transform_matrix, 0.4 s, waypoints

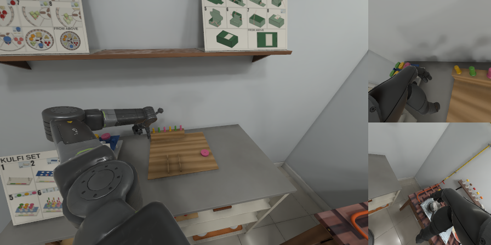R 350 -233 588, 0 0 -100, 100 0 0, 96, tips 15 -12 123, 21 106 124, 4 106 125, -13 107 122, -28 104 102. L 229 691 139, 0 1 -100, 27 -96 -1, 63, tips 15 -8 124, 24 -86 125, 6 -86 125, -10 -40 66, -21 -39 60. Base. Head 50 35. Camera 45 70 663, 52 63 -58, 77 -64 0
right matrix: -0.001 1.000 -0.002 0.350 1.000 0.001 0.004 -0.233 0.004 -0.002 -1.000 0.588; gripper: 0.096; thumb: 0.015 -0.012 0.123; index: 0.021 0.106 0.124; middle: 0.004 0.106 0.125; ring: -0.013 0.107 0.122; little: -0.028 0.104 0.102
left matrix: 0.964 0.266 0.002 0.229 0.266 -0.964 0.006 0.691 0.003 -0.005 -1.000 0.139; gripper: 0.063; thumb: 0.015 -0.008 0.124; index: 0.024 -0.086 0.125; middle: 0.006 -0.086 0.125; ring: -0.010 -0.040 0.066; little: -0.021 -0.039 0.060
base: 0.000 0.000 0.000
head: 0.880 0.619

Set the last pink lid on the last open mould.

right matrix: -0.001 1.000 -0.001 0.351 1.000 0.001 0.004 -0.233 0.004 -0.001 -1.000 0.588
left matrix: 0.966 0.258 0.007 0.335 0.258 -0.966 -0.001 0.582 0.007 0.003 -1.000 0.125; thumb: 0.015 -0.008 0.125; index: 0.024 -0.085 0.125; little: -0.021 -0.039 0.059
